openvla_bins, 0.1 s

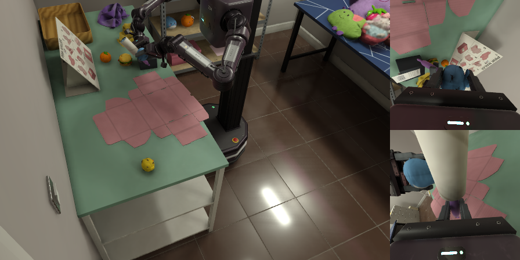R -301 -403 1769, 16 96 -24, -81 27 53, 20. L -281 -393 1665, -79 14 60, -61 -4 -79, 59. Base. Camera 2015, 4 -66 -75

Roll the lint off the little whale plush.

121 115 136 128 128 128 1 122 130 134 120 138 157 134 128 128 128
